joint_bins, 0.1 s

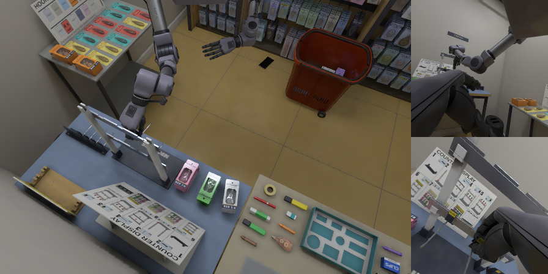R joints 35 -11 83 -34 -79 29, 654 -261 224, 12 -9 -99, 84 -52 15, 7, tips 16 35 124, 21 58 125, 5 57 125, -12 43 55, -28 40 51. L joints -60 14 138 100 -60 -55, 81 39 142, -16 -87 -46, -76 41 -50, 96, tips 15 12 123, 26 -105 124, 5 -106 125, -16 -106 122, -40 -102 103. Torso joints 517. Base. Camera 1135 -5 1072, -48 1 -88, 3 100 -1

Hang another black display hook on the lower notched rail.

132 131 120 131 131 130 0 128 128 128 128 128 128 128 128 128 128 128 128 128 128 128 128 128 128 128 128 128 255 128 128 128 128 128 128 128 128 128 128 128 128 128 128 128 128 128 128 128
